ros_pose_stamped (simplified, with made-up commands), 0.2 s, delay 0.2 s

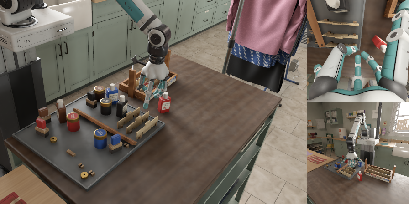R 680 144 1020, -1 0 -100, 77 63 -1, 15, tips 0 -15 146, 110 -36 132, 9 13 147, -9 13 146, -113 -37 129. Base. Camera 1215 -725 1683, -43 70 -57, 82 57 9
pose: {position: {x: 0.6797, y: 0.1436, z: 1.0196}, orientation: {x: -0.428, y: -0.904, z: 0.004, w: 0.004}}
gripper: {position: 0.0150}
thumb: {thumb_x: 0.0000, thumb_y: -0.0151, thumb_z: 0.1463}
index: {index_x: 0.1098, index_y: -0.0358, index_z: 0.1320}
middle: {middle_x: 0.0094, middle_y: 0.0130, middle_z: 0.1471}
ring: {ring_x: -0.0089, ring_y: 0.0125, ring_z: 0.1464}
little: {little_x: -0.1131, little_y: -0.0369, little_z: 0.1289}
base: {forward: 0.0000, left: 0.0000, turn_left: 0.000}

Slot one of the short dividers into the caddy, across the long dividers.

pose: {position: {x: 0.7131, y: 0.0777, z: 0.9766}, orientation: {x: -0.679, y: -0.735, z: 0.002, w: 0.000}}
gripper: {position: 0.0153}
thumb: {thumb_x: 0.0000, thumb_y: -0.0157, thumb_z: 0.1466}
index: {index_x: 0.1121, index_y: -0.0368, index_z: 0.1290}
middle: {middle_x: 0.0098, middle_y: 0.0127, middle_z: 0.1468}
ring: {ring_x: -0.0090, ring_y: 0.0126, ring_z: 0.1463}
little: {little_x: -0.1125, little_y: -0.0371, little_z: 0.1286}
